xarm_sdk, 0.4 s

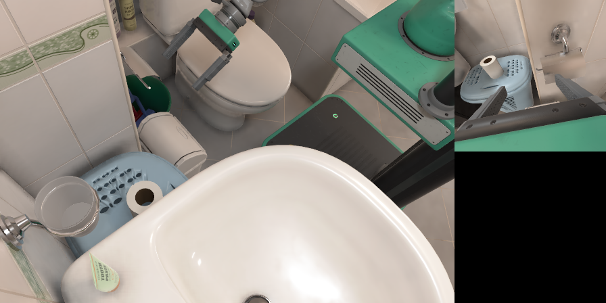R 406 452 690, 0 85 -53, 100 0 0, 110. Camera -53 803 1364, 28 -38 -88, -65 -75 12
arm.set_servo_cartesian([405.9, 452.2, 689.6, 179.7, -58.1, 90.3])
arm.set_gripper_position(850)

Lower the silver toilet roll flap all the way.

arm.set_servo_cartesian([401.0, 415.6, 713.7, 180.2, -58.1, 90.1])
